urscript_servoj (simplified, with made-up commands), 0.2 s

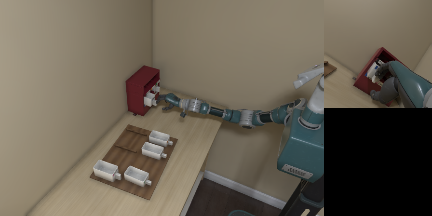R joints 39 23 -29 76 -9 -27 44, 787 -178 107, 71 2 -70, 70 1 71, 40, tips 15 19 124, 24 75 126, 6 73 125, -10 40 66, -21 39 60. Torso joints 706. Base. Camera 256 883 1050, 34 -70 -63, -89 -46 2
servoj([0.6739, 0.4067, -0.5018, 1.3205, -0.1586, -0.4684, 0.7703])
rq_move(148)
set_thumb([0.015, 0.019, 0.124])
set_index([0.024, 0.075, 0.126])
set_middle([0.006, 0.073, 0.125])
set_ring([-0.010, 0.040, 0.066])
set_little([-0.021, 0.039, 0.060])
set_torso([0.706])
set_base([0.000, 0.000, 0.0000])

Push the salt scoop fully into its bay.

servoj([0.7330, 0.3685, -0.5087, 1.2024, -0.1621, -0.4157, 0.7626])
rq_move(147)
set_thumb([0.015, 0.018, 0.124])
set_middle([0.006, 0.074, 0.125])
set_base([0.000, 0.000, -0.0001])
